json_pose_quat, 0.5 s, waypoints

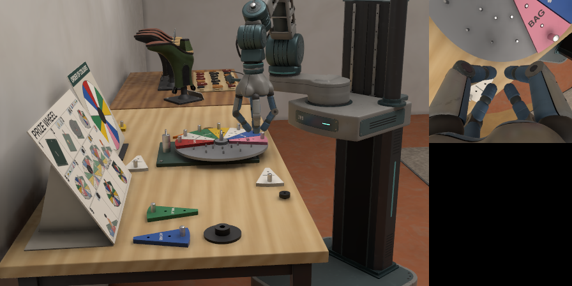R 405 22 119, -1 5 -100, -79 61 3, 25, tips 0 -22 157, 22 0 158, 0 22 157, -22 0 158. Base. Camera 1421 1169 552, -57 -76 -30, -79 61 -3
{"arm": {"position": [0.405, 0.022, 0.119], "rotation": [0.009, -0.441, 0.897, 0.023], "gripper": 0.025, "thumb": [0.000, -0.022, 0.157], "index": [0.022, 0.000, 0.158], "middle": [0.000, 0.022, 0.157], "ring": [-0.022, 0.000, 0.158]}, "base": [0.000, 0.000, 0.000]}

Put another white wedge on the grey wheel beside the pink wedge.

{"arm": {"position": [0.472, 0.138, 0.111], "rotation": [0.002, -0.173, 0.985, 0.006], "gripper": 0.026, "thumb": [0.000, -0.023, 0.157], "ring": [-0.023, 0.000, 0.158]}}
